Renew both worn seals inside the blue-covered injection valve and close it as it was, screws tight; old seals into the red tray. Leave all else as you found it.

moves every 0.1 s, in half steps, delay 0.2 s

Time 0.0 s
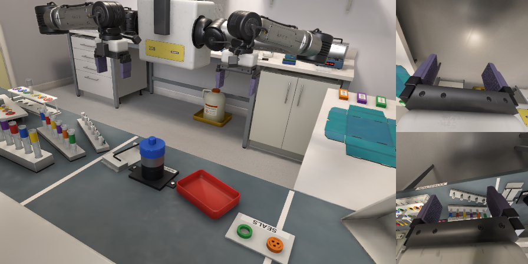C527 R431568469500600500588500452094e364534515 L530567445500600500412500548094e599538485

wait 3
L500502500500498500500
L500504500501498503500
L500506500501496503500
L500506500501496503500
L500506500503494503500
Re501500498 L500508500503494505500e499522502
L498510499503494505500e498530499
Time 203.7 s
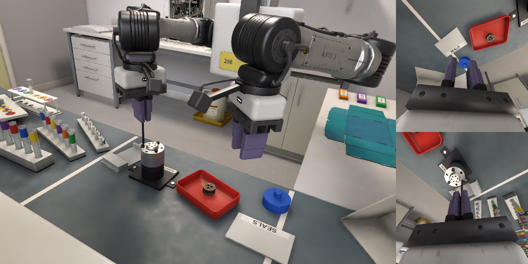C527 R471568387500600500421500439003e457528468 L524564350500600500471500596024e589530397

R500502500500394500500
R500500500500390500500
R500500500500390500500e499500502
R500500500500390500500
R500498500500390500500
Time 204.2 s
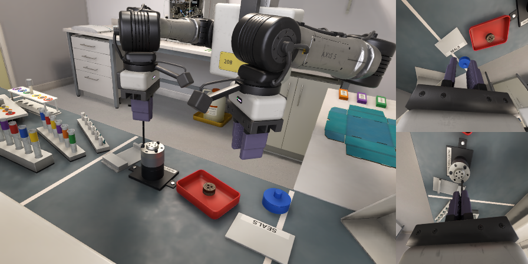C527 R471568387500600500494500400003e457528467 L524564350500600500471500596024e589531397

R500500500500390500500
R500500500500390500500e499500502
R500500500500390500500
R500500500500390500500
R500500500500390500500e499500502
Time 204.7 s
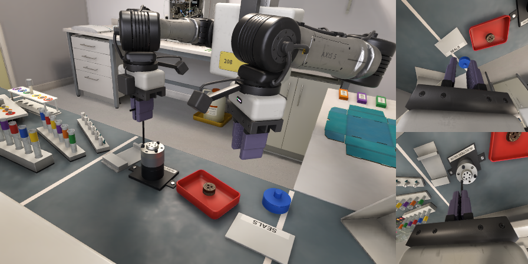C527 R471568387500600500581500441003e457529467 L524564350500600500471500596024e589530397

R500500500500390500500
R500500500500390500500
R500500500500390500500
R500500500500390500500e500498500
R498500499500390500500
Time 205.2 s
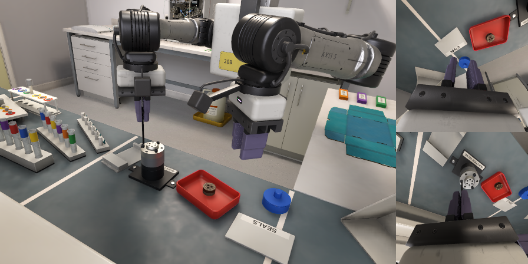C527 R471568387500600500593500536003e457529467 L524565350500600500471500596024e589531397

R500500500500388500500
R500500500500388500500
R500500500500390500500e499498502
R500500500500390500500
R500500500498390499500
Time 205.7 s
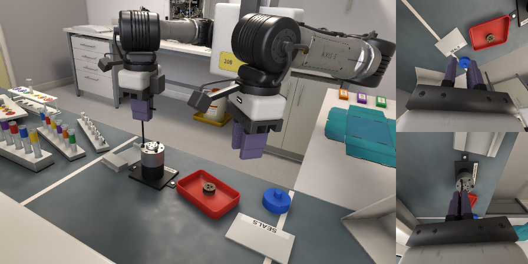C527 R471568387500600500520500598003e457530467 L523564350500600500471500596024e589531397

R500502500500390500500
R500500500500394500500e503496499
R501498498500410500500
R500498500498432499500
R500500500500462500500
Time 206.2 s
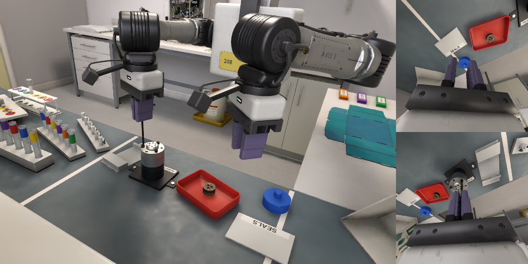C527 R471569387500600500429500571003e457530467 L524565350500600500471500596024e589531397

R496506499500486500500
R498508499
R498510499
R500506500
hold
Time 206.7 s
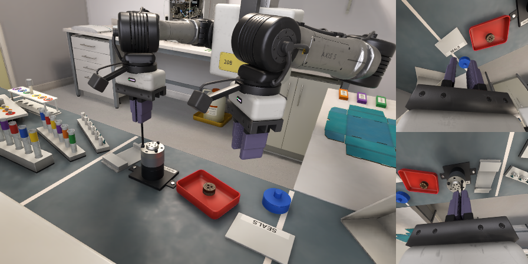C527 R471569387500600500410500545003e457530467 L524564350500600500471500596024e589531397

hold
R500500500500524500500
R500500500500552500500
R500500500500582500500e501494498
R500500500500602500500
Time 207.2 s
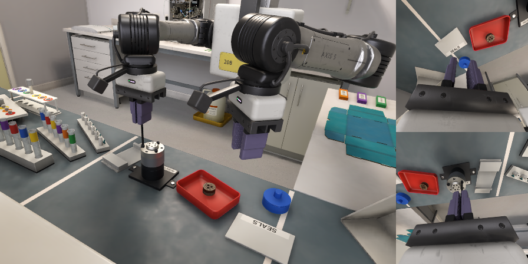C527 R471570387500600500413500550003e457531467 L523564350500600500471500596024e589531397

R500500500500610500500
R500500500500612500500
R500500500500612500500e501494498
R500500500500612500500
R500500500500614500500
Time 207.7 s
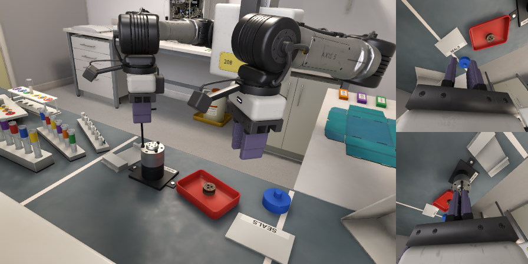C527 R471570387500600500484500599003e456531467 L524565350500600500471500596024e589531397

R500500500500614500500
R500500500500612500500e501498498
R500500500500612500500
R500500500500612500500
R500500500501612498500e503494499
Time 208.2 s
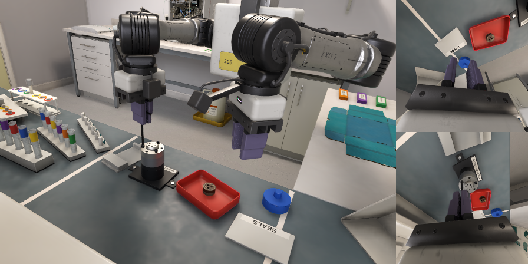C527 R471570387500600500576500565003e456530467 L524564350500600500471500596024e589530397

R500500500501614498500
R500500500500614500500
R500500500500614500500
R500500500500612500500
R500500500501612498500e500494500
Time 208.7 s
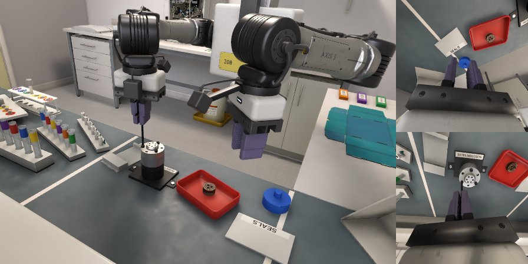C527 R471570387500600500595500470003e457529467 L523564350500600500471500596024e589531397

R500500500500614500500
R500500500500614500500
R500500500500612500500
R500500500500612500500e499494502
R500500500500614500500
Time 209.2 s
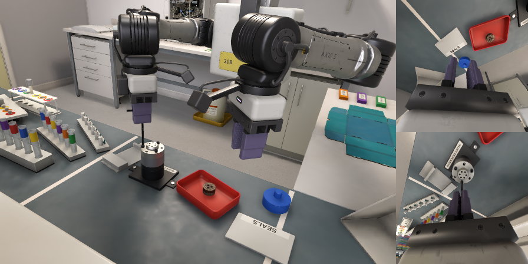C527 R471570387500600500524500403003e457529467 L523564350500600500471500596024e589531397

R500500500500614500500
R500500500500610500500
R500500500500592500500e499496504
R500500500500568500500
R500498500500526500500
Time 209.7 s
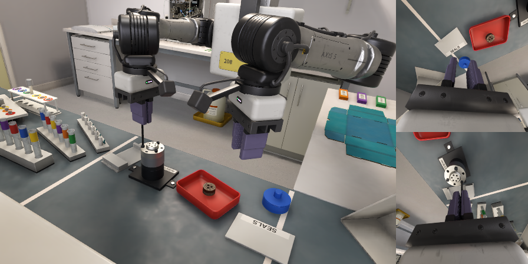C527 R470570387500600500430500429003e457529467 L524565350500600500471500596024e589530397

R500494500500490500500
R500492500
R500492500500488500500
R500496500500474500500
R500498500500450500500
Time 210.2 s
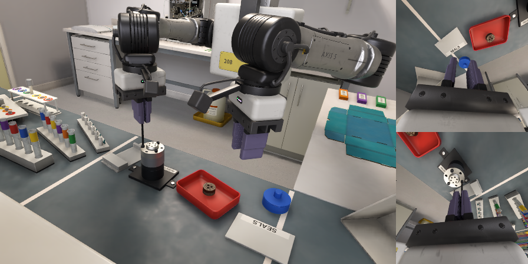C527 R471569387500600500416500445003e457528468 L524564350500600500471500596024e589530397

R500500500500422500500e499500502
R500500500500402500500
R500500500500392500500
R500500500500390500500e502498501
R500500500500390500500
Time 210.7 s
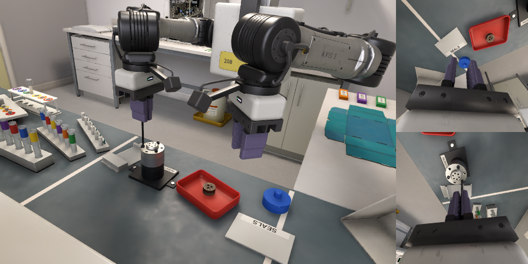C527 R471568387500600500456500410003e457528468 L523564350500600500471500596024e589530397

R500500500500390500500
R500500500500390500500
R500500500500390500500
R500500500500390500500e500498500
R500500500500390500500
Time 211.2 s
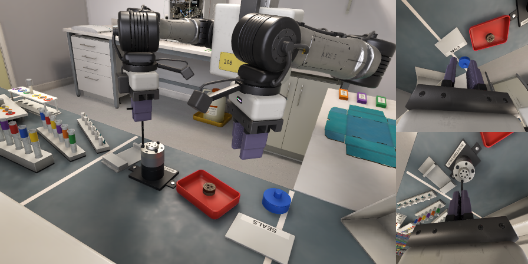C527 R471569387500600500551500414003e457529467 L524564350500600500471500596024e589531397

R500500500500390500500
R500502500500390500500
R500500500500390500500e499500502
R500500500500390500500
R500498500500390500500
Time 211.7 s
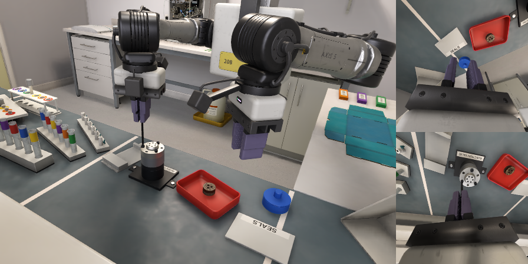C527 R471569387500600500600500496003e457530467 L523565350500600500471500596024e589531397

R500500500500390500500e500498500
R500500500500390500500
R500500500500390500500
R500500500500390500500
R500500500500390500500e499496502
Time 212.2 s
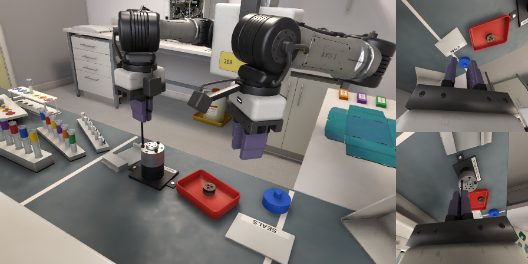C527 R471569387500600500557500582003e457529467 L524565350500600500471500596024e589531397

R500500500500390500500
R498498499498388499500
R500500500498390499500
R500500500500394500500
R500500500500410500500e503494497
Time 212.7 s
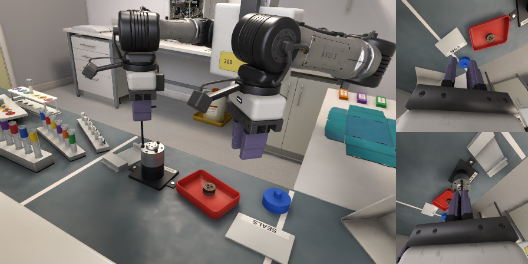C527 R471568387500600500462500592003e457530467 L523564350500600500471500596024e589531397

R501500498500430500500
R500500500499462502500
R500504500500486500500
R500508500
R500510500
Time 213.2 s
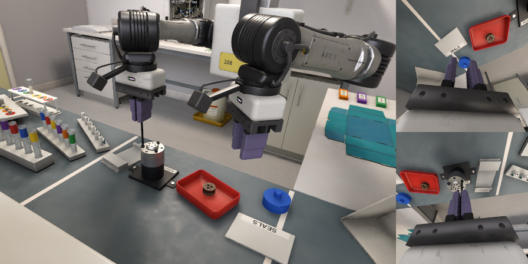C527 R471569387500600500411500546003e457530467 L524564350500600500471500596024e589531397

hold
hold
hold
R500500500500524500500
R500500500500554500500
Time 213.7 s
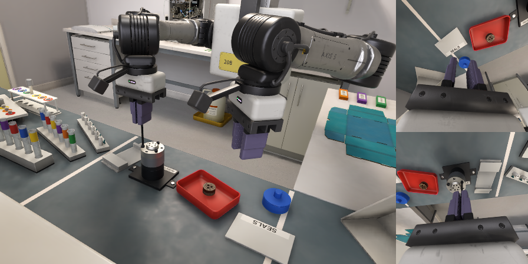C527 R471570387500600500411500545003e457530467 L523564350500600500471500596024e589531397

R500500500500582500500
R500500500500600500500
R500500500500610500500e501494498
R500500500500612500500
R500500500500612500500
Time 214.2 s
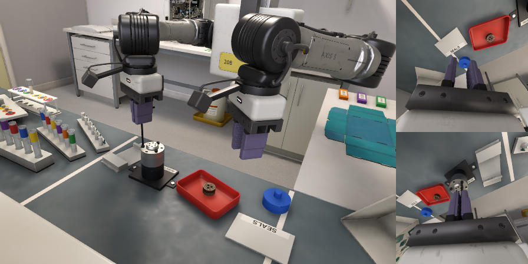C527 R471570387500600500446500584003e456531467 L524564350500600500471500596024e589531397

R500500500500612500500
R500500500500614500500e500496500
R500500500500614500500
R500500500500612500500
R500500500500612500500
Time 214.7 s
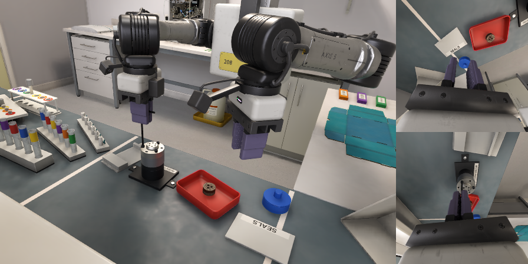C527 R471570387500600500543500590003e456530468 L524564350500600500471500596024e589531397

R500500500500614500500e503494499
R500500500501614498500
R500500500501612498500
R500500500500612500500
R500500500500612500500e501492498
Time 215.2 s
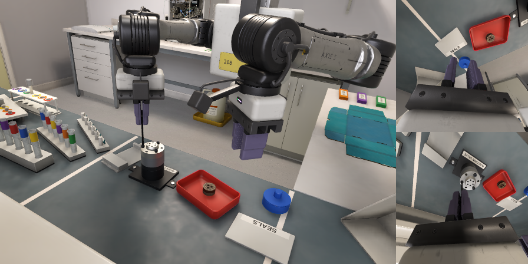C527 R471570387500600500600500510003e457530467 L524565350500600500471500596024e589531397

R500500500500614500500
R500500500500614500500
R500500500500614500500
R500500500500612500500
R500500500500612500500e499494502
